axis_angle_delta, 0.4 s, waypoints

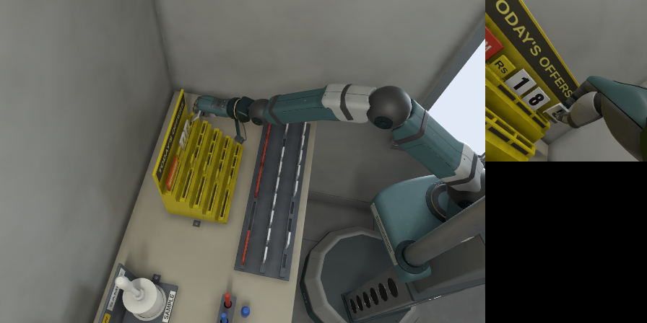R 523 644 221, 43 37 -83, 36 77 53, 0, tips 15 38 124, 16 54 125, 7 45 63. Base. Camera -200 691 1245, 45 -13 -88, -22 -98 3

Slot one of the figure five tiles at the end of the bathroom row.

position: 0.2 0.6 -0.4; rotation: 0.71 -0.69 0.14 0.9; thumb: 0.1 1.0 -0.3; index: 0.2 -1.0 -0.4; middle: 0.0 0.0 0.0
base: 0.0 0.0 0.0
